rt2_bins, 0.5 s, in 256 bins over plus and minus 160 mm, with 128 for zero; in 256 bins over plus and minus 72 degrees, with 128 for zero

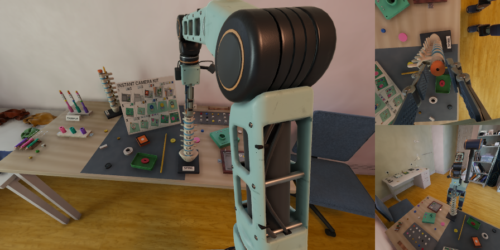R 525 116 370, 0 -1 -100, -99 -11 0, 37. Base. Camera 6 133 702, 77 -2 -63, -2 -100 0

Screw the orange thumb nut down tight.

0 128 128 128 129 129 234 186 128 128 128
